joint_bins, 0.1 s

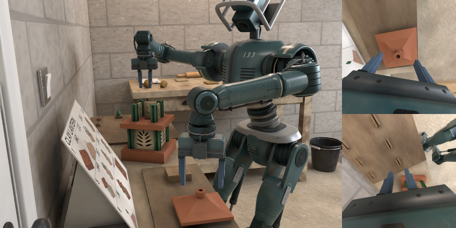R joints 109 79 -87 121 104 -106 -7, 344 -347 237, 1 0 -100, -77 63 -1, 30. L joints 94 41 -101 59 -83 84 -120, 589 350 104, 1 0 -100, -68 73 -1, 84. Torso joints 394. Base. Camera 1089 965 479, -54 -81 -24, -83 56 -3

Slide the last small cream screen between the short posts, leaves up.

127 141 131 126 125 124 109 70 128 128 128 128 128 128 128 196 128 128 128 128
